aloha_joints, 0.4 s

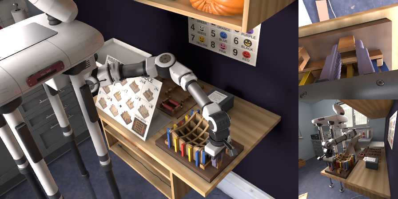R joints 43 97 104 73 79 79 -20, 372 -607 53, 0 0 -100, -100 6 0, 23. Torso joints 675. Base. Camera -325 -1027 1034, 52 59 -62, 68 -72 -11
[0.744, 1.695, 1.821, 1.269, 1.374, 1.371, -0.345, 0.21, 0.675, 0.000, 0.000, 0.000]

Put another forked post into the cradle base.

[0.743, 1.697, 1.820, 1.271, 1.373, 1.372, -0.346, 0.33, 0.675, 0.000, 0.000, 0.000]
